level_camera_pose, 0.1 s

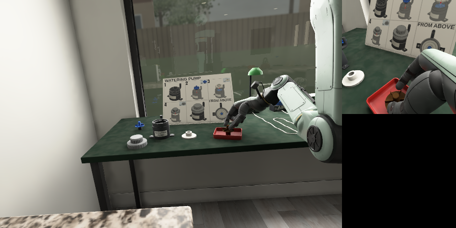R 242 270 771, -63 77 -9, -13 0 99, 16, tips 20 31 149, 20 81 150, 8 52 85, -13 49 78. Base. Camera 1104, -2 25 97, 100 9 0
R561568443437577491487500599016t500500500i500500500m500500500r500500500 B500500500

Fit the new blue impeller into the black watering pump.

R561565443437577491487500599016i500499500m500501503r500500502
